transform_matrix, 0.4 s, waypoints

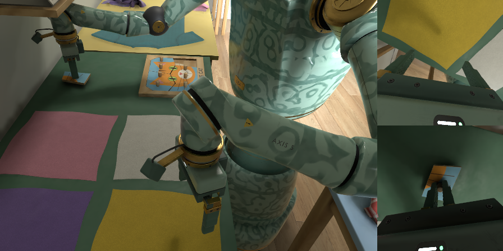R 626 -299 792, 0 0 -100, 8 -100 0, 12. L 439 352 863, -1 0 -100, 0 -100 0, 110. Base. Camera 581 632 1307, -30 -70 -65, -94 35 5
right matrix: 0.997 0.083 0.004 0.626 0.083 -0.997 -0.003 -0.299 0.003 0.003 -1.000 0.792; gripper: 0.012
left matrix: 1.000 -0.002 -0.007 0.439 -0.002 -1.000 0.005 0.352 -0.007 -0.005 -1.000 0.863; gripper: 0.110
base: 0.000 0.000 0.000

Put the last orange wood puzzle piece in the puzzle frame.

right matrix: 0.997 0.075 0.006 0.471 0.075 -0.997 -0.002 -0.317 0.006 0.003 -1.000 0.799; gripper: 0.007
left matrix: 1.000 -0.002 -0.006 0.439 -0.002 -1.000 0.005 0.351 -0.006 -0.005 -1.000 0.863
